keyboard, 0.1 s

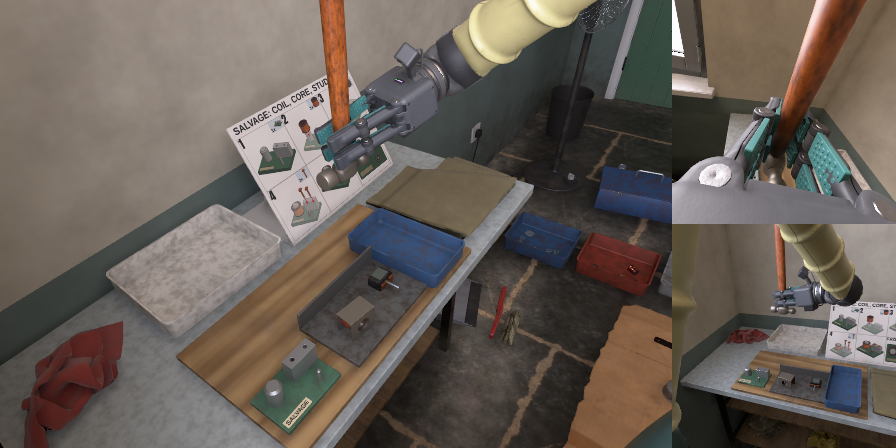R -22 310 559, -81 25 -54, -56 0 83, 17. Camera 718, -5 62 78, 100 8 0

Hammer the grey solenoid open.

> f29 z14
